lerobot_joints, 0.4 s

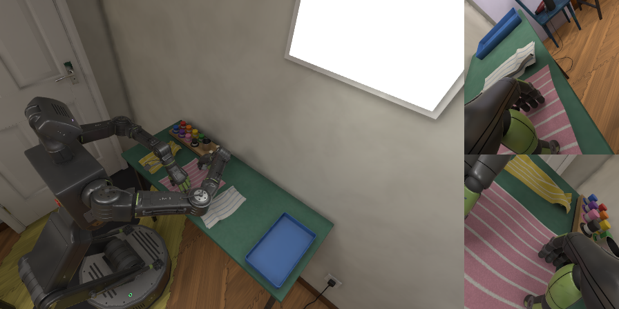R joints 73 38 -78 69 111 -70 -68, 541 -174 22, 0 -1 -100, -1 100 -1, 63, tips 15 8 124, 21 86 125, 4 86 125, -12 86 122, -27 88 109. L joints 71 8 -86 96 72 -55 -2, 365 -157 21, 1 0 -100, -2 100 0, 63, tips 15 -8 124, 21 -86 125, 4 -86 125, -13 -86 122, -27 -88 109. Torso joints 334. Base. Camera -48 -836 1076, 53 44 -72, 67 -74 5
{"right_j1.pos": 73.4, "right_j2.pos": 38.4, "right_j3.pos": -78.1, "right_j4.pos": 68.8, "right_j5.pos": 110.9, "right_j6.pos": -70.4, "right_j7.pos": -68.3, "right_grip.pos": 66, "right_thumb_x.pos": 14.9, "right_thumb_y.pos": 7.8, "right_thumb_z.pos": 124.0, "right_index_x.pos": 21.5, "right_index_y.pos": 85.7, "right_index_z.pos": 125.3, "right_middle_x.pos": 3.8, "right_middle_y.pos": 85.7, "right_middle_z.pos": 125.5, "right_ring_x.pos": -12.2, "right_ring_y.pos": 86.1, "right_ring_z.pos": 121.6, "right_little_x.pos": -27.4, "right_little_y.pos": 88.2, "right_little_z.pos": 109.1, "left_j1.pos": 70.8, "left_j2.pos": 7.6, "left_j3.pos": -86.4, "left_j4.pos": 95.6, "left_j5.pos": 72.0, "left_j6.pos": -55.4, "left_j7.pos": -2.2, "left_grip.pos": 66, "left_thumb_x.pos": 15.2, "left_thumb_y.pos": -8.0, "left_thumb_z.pos": 124.4, "left_index_x.pos": 21.1, "left_index_y.pos": -86.0, "left_index_z.pos": 125.1, "left_middle_x.pos": 4.0, "left_middle_y.pos": -86.1, "left_middle_z.pos": 125.1, "left_ring_x.pos": -12.8, "left_ring_y.pos": -86.3, "left_ring_z.pos": 121.6, "left_little_x.pos": -27.3, "left_little_y.pos": -88.4, "left_little_z.pos": 109.3, "t1.pos": 334.4, "forward.pos": 0.0, "left.pos": 0.0, "turn_left.pos": 0.0}

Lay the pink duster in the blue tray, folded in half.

{"right_j1.pos": 72.9, "right_j2.pos": 38.2, "right_j3.pos": -78.1, "right_j4.pos": 68.3, "right_j5.pos": 110.7, "right_j6.pos": -70.1, "right_j7.pos": -68.8, "right_grip.pos": 67, "right_thumb_x.pos": 14.9, "right_thumb_y.pos": 6.8, "right_thumb_z.pos": 124.0, "right_index_x.pos": 21.5, "right_index_y.pos": 85.9, "right_index_z.pos": 125.3, "right_middle_x.pos": 3.8, "right_middle_y.pos": 86.0, "right_middle_z.pos": 125.4, "right_ring_x.pos": -12.2, "right_ring_y.pos": 86.3, "right_ring_z.pos": 121.6, "right_little_x.pos": -27.1, "right_little_y.pos": 88.6, "right_little_z.pos": 109.0, "left_j1.pos": 70.3, "left_j2.pos": 7.6, "left_j3.pos": -86.7, "left_j4.pos": 95.2, "left_j5.pos": 71.8, "left_j6.pos": -55.0, "left_j7.pos": -2.6, "left_grip.pos": 67, "left_thumb_x.pos": 15.2, "left_thumb_y.pos": -7.0, "left_thumb_z.pos": 124.4, "left_index_x.pos": 21.1, "left_index_y.pos": -85.4, "left_index_z.pos": 125.1, "left_middle_x.pos": 4.0, "left_middle_y.pos": -85.5, "left_middle_z.pos": 125.2, "left_ring_x.pos": -12.8, "left_ring_y.pos": -87.3, "left_ring_z.pos": 121.6, "left_little_x.pos": -27.3, "left_little_y.pos": -89.4, "left_little_z.pos": 109.3, "t1.pos": 334.4, "forward.pos": -0.1, "left.pos": -0.1, "turn_left.pos": 0.0}
